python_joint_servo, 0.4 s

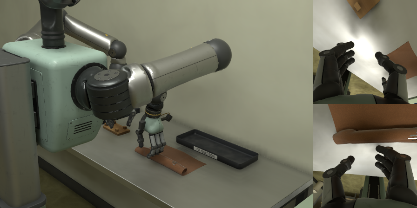R joints 103 14 -115 110 -55 4 -85, 433 21 64, -1 17 -98, 0 -98 -17, 51, tips 0 -35 145, 23 34 146, 0 33 146, -23 34 146. L joints 113 43 -124 118 -66 6 -64, 468 229 96, 1 0 -100, 71 -70 1, 51, tips 0 35 145, 23 -34 146, 0 -34 146, -23 -33 147. Torso joints 728. Base. Camera -534 -1041 759, 65 68 -34, 73 -69 1
right.servo_j([1.790, 0.243, -2.006, 1.924, -0.966, 0.068, -1.479])
right.gripper.move(0.051)
right.move_thumb(0.000, -0.035, 0.145)
right.move_index(0.023, 0.034, 0.146)
right.move_middle(0.000, 0.033, 0.146)
right.move_ring(-0.023, 0.034, 0.146)
left.servo_j([1.978, 0.755, -2.168, 2.051, -1.158, 0.113, -1.117])
left.gripper.move(0.051)
left.move_thumb(0.000, 0.035, 0.145)
left.move_index(0.023, -0.034, 0.146)
left.move_middle(0.000, -0.034, 0.146)
left.move_ring(-0.023, -0.033, 0.147)
torso.move(0.728)
base.move(0.000, 0.000, 0.000)

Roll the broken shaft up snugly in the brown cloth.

right.servo_j([1.759, 0.207, -2.036, 1.726, -0.946, 0.138, -1.616])
right.gripper.move(0.052)
right.move_thumb(0.000, -0.036, 0.145)
left.servo_j([1.978, 0.754, -2.168, 2.049, -1.157, 0.114, -1.118])
left.move_ring(-0.023, -0.034, 0.147)
